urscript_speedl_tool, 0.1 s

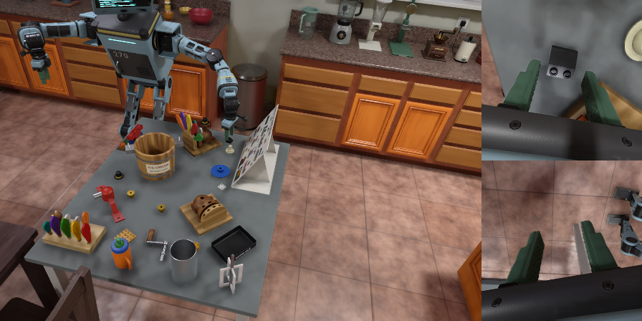R -980 920 1736, -1 100 0, -7 0 100, 44. L 10 1161 1649, -1 100 0, -45 0 -89, 48. Base. Camera 1202, 4 63 78, 100 -7 0

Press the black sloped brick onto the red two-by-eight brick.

speedl(in_tool([0.000, 0.000, 0.000, 0.00, 0.00, 0.00]), a=5) # right
rq_move(154) # right
speedl(in_tool([-0.002, 0.000, 0.068, 0.00, 0.00, 0.00]), a=5) # left
rq_move(144) # left
set_base([0.000, 0.000, 0.00])
